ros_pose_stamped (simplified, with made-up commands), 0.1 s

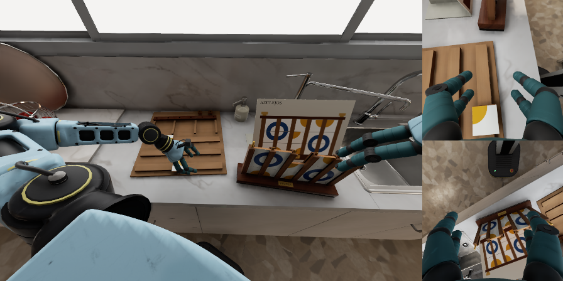R 379 -158 1307, 0 0 -100, 0 100 0, 112, tips 19 -66 131, 19 66 131, -19 66 131, -19 -66 131. L 358 282 1014, 30 -49 -82, -89 -46 -5, 67, tips 18 42 131, 19 -41 131, -19 -42 131, -19 42 131. Base. Head 32 49. Camera 119 42 1531, 56 34 -75, 52 -85 0
right_pose: {position: {x: 0.3795, y: -0.1578, z: 1.3067}, orientation: {x: 0.000, y: -1.000, z: 0.000, w: 0.001}}
right_gripper: {position: 0.1117}
right_thumb: {thumb_x: 0.0186, thumb_y: -0.0659, thumb_z: 0.1312}
right_index: {index_x: 0.0186, index_y: 0.0657, index_z: 0.1312}
right_middle: {middle_x: -0.0186, middle_y: 0.0657, middle_z: 0.1312}
right_ring: {ring_x: -0.0186, ring_y: -0.0657, ring_z: 0.1312}
left_pose: {position: {x: 0.3580, y: 0.2817, z: 1.0145}, orientation: {x: 0.811, y: -0.501, z: 0.270, w: 0.137}}
left_gripper: {position: 0.0667}
left_thumb: {thumb_x: 0.0182, thumb_y: 0.0415, thumb_z: 0.1308}
left_index: {index_x: 0.0186, index_y: -0.0414, index_z: 0.1309}
left_middle: {middle_x: -0.0186, middle_y: -0.0418, middle_z: 0.1308}
left_ring: {ring_x: -0.0186, ring_y: 0.0416, ring_z: 0.1308}
base: {forward: 0.0000, left: 0.0000, turn_left: 0.000}
head: {pan: 0.550, tilt: 0.849}

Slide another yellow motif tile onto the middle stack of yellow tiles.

right_pose: {position: {x: 0.3795, y: -0.1580, z: 1.3066}, orientation: {x: 0.000, y: -1.000, z: 0.000, w: 0.001}}
left_pose: {position: {x: 0.3512, y: 0.3370, z: 1.0142}, orientation: {x: 0.829, y: -0.458, z: 0.286, w: 0.147}}
left_thumb: {thumb_x: 0.0182, thumb_y: 0.0416, thumb_z: 0.1308}
left_index: {index_x: 0.0186, index_y: -0.0415, index_z: 0.1309}
left_middle: {middle_x: -0.0186, middle_y: -0.0419, middle_z: 0.1308}
left_ring: {ring_x: -0.0186, ring_y: 0.0418, ring_z: 0.1308}
base: {forward: 0.0001, left: 0.0003, turn_left: 0.000}
